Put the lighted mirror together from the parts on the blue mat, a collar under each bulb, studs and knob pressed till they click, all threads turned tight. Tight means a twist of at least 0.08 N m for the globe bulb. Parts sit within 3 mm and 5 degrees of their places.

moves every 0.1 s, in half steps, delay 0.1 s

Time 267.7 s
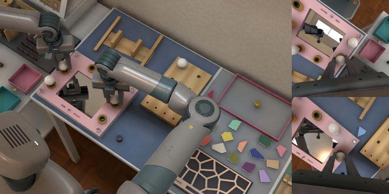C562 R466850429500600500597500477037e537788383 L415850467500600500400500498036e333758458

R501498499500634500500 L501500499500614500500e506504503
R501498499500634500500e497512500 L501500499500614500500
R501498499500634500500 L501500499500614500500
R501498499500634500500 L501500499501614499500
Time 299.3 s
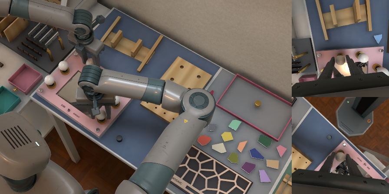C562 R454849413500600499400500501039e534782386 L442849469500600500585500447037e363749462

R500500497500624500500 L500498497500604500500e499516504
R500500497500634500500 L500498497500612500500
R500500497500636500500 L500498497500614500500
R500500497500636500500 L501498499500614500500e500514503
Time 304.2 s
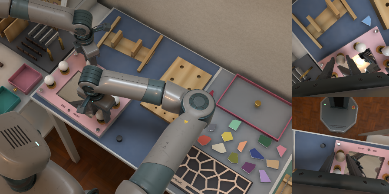C562 R454849413500600499412501547048e534783386 L442849469500600501557501418047e363751463

R500498497501412501500 L501496499500424500500
R500498497500464500485 L501498499500468500485
R501498499500534500500 L500498497500528500500
R501498499500590500500 L500500497500576500500e500510503
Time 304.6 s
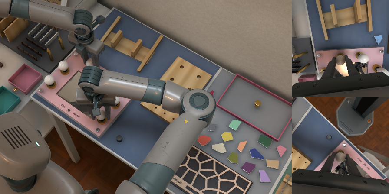C562 R454849413500600500400500503037e534782386 L442849469500600500584500446036e363750463

R500500497500624500500 L500500497500604500500
R500500497500634500500 L500500497500614500500
R500500497500636500500 L500500497500614500500e500512503
R500500497500636500500 L500500497500614500500
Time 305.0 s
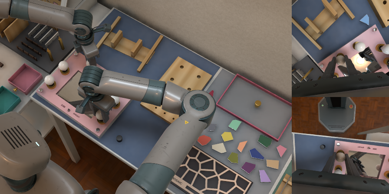C562 R454849413500600500435500576037e534784386 L442849469500600500528500404036e362752463

R501500499500636500500 L500500497500614500500
R501500499500636500500 L500500497500614500500e497516503
R501500499500636500500 L499500499500614500500
R500500497500636500500 L499500499500614500500
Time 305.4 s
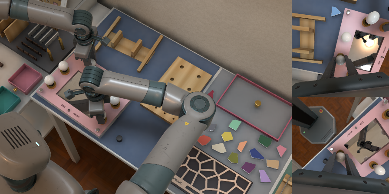C562 R454849413499600500515500599037e534787385 L442849469500600500459500409036e361754464

R500500497500636500500 L500500500500614500500e500514503
R500500497500636500500 L500500500500614500500
R500500497500636500500e501508499 L500500500500614500500e503510503
R500500497500636500500 L500500500501614499500
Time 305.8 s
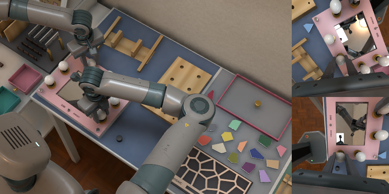C562 R454849413500600500584500554037e534789385 L442849469500600500409500458036e361756464

R500500497500636500500 L500500500501614499500
R500500497500636500500 L500500500501614499500e501508501
R500500497500636500500 L500500500501614499500
R500500497500636500500 L500500500501614499500
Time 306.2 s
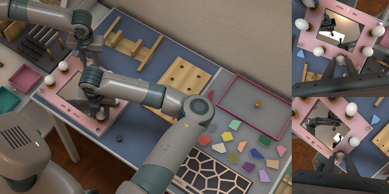C562 R454849413500600501599500483037e534790385 L442850469500600499402500519036e360758464

R500500497500636500500 L503500500501614499500
R500500497500636500500 L503500500500614500500e503512503
R500500497500636500500 L503500500500614500500
R500500497500628500500 L503500500500608500500e504506501
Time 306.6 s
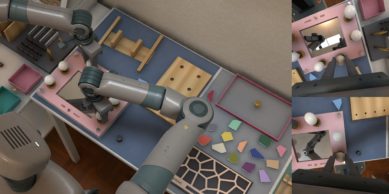C562 R454850413501600500543500410037e533794385 L442850469500600499446500584036e360760464

R500500497500588500500 L501500499501576499500
R500500497501536501511 L501500499501532499511
R500498497500466503500 L501500499500472500500
R500498497499410501500 L501500499500424500500
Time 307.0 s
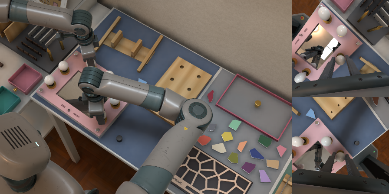C562 R454850413501600500509500400048e532796385 L442850469500600500474500596047e360760464

R500498497500376500500e504476501 L503498497500396500500e506494500
R500498497500366500500 L500496497500386500500
R500498497500364500500 L500496497500386500500
R501498499500364500500 L501498499500386500500e506492500
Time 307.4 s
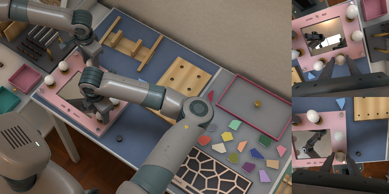C562 R454850413500600500574500432048e533793385 L442850469500600499422501563047e360759464

R501498499500364500500 L501498499501386499500
R500498497500364500500 L501498499501386501500
R500498497500364500500 L500498497500386500500e508492500
R500498497501364501500 L501498499500386500500
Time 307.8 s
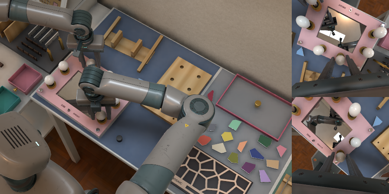C562 R454850413500600500599500511048e534790385 L442850469500600500400500497047e360758464

R501498499501366501500 L501496499500386500500
R500498497500366500500 L500498497500386500500e508494500
R501498499500364500500 L500498497500386500500
R500498497500364500500 L500498497500386500500
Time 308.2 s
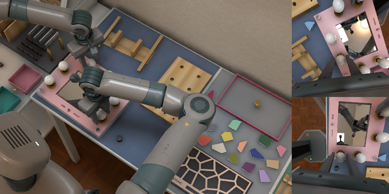C562 R454850413500600500558500581048e534788385 L442850469501600500427501432047e361756464

R500498497500364500500 L501496496500386500500e510488498
R500498497501364501500 L501496496500386500500
R501498499501364501500 L500498497499386501500
R503498497500364500500 L500498497499386501500e511492499
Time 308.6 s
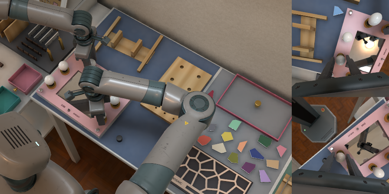C562 R454850413499600499467500594048e534786385 L442850469500600500498500400047e362754463

R503500497501364499500 L499498499500386500500
R500500497500364500500 L500498497501386501500
R500498497501364501500 L500498497500386500500e513488498
R500496497501372501500 L503498497500392500500
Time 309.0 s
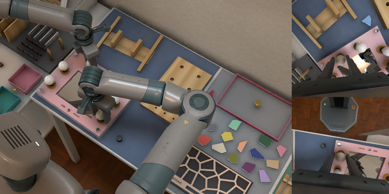C562 R454850413500600499412501547048e534784386 L442850469500600500556501417047e362752463

R500498497500412500500 L501496499500424500500
R500498497500456500500
hold
L500500497500498500500
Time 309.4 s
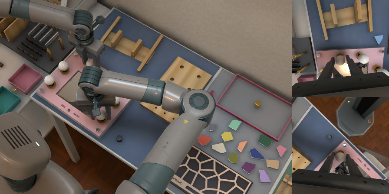C562 R454850413500600499400500499048e534783386 L442850469500600500585500448047e363750463

hold
hold
R501500499500548500485 L500498497500540500485
R501500499500594500500e501502499 L500498497500580500500e500510503
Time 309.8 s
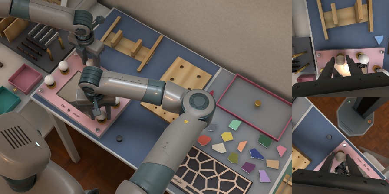C562 R454850413500600500400500506037e534783386 L442850469500600500582500443037e363751463

R500500497500626500500 L500498497500608500500
R500500497500634500500 L500498497500614500500
R500500497500636500500 L500498497500614500500e500514503
R500500497500636500500 L500498497500614500500
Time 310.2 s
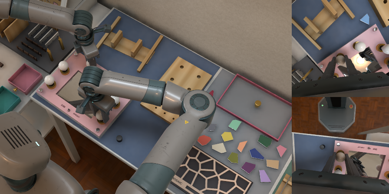C562 R454850413500600500428500569037e534784386 L442850469500600500536500407036e362752463

R500500497500636500500 L501498499500614500500
R501500499500636500500 L501498499501614499500e497514503
R500500497500636500500 L501498499501614499500
R500500497500636500500 L501498499501614499500
